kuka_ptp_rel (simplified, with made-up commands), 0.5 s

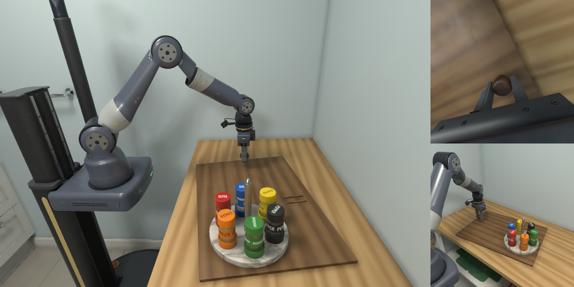R joints -20 51 73 0 56 23, 559 182 64, 1 0 -100, 5 100 0, 36. Torso joints 571. Base. Camera 548 -725 556, -11 90 -43, 99 9 -6

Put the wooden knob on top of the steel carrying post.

PTP_REL {A1 11.08, A2 -8.45, A3 4.00, A4 -0.19, A5 4.17, A6 -48.06}
GRIP(30.2)
